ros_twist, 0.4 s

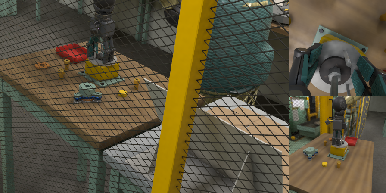R 698 -148 100, 1 0 -100, 5 -100 0, 68. Camera 1785 897 726, -71 -53 -46, -64 76 12

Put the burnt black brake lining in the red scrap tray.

twist: {linear: {x: 0.000, y: 0.000, z: -0.002}, angular: {x: 0.00, y: 0.00, z: -0.02}}
gripper: {position: 0.045}
